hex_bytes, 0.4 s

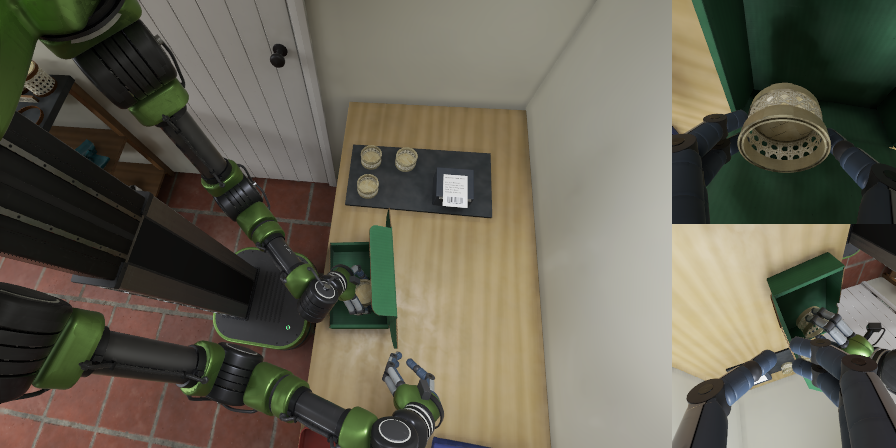R 82 802 -34, -10 80 59, -95 -25 18, 13, tips 0 -16 145, 12 14 146, -12 15 146. L -1 942 141, 46 88 -11, 1 12 99, 68, tips 0 44 145, 12 -42 147, -12 -40 146. Base. Camera 1881, -8 93 35, 100 9 0

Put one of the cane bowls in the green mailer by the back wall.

8018047FE800800800E488008008008008008008008008008107F77FE800800800951800800800800800800800800800800800800
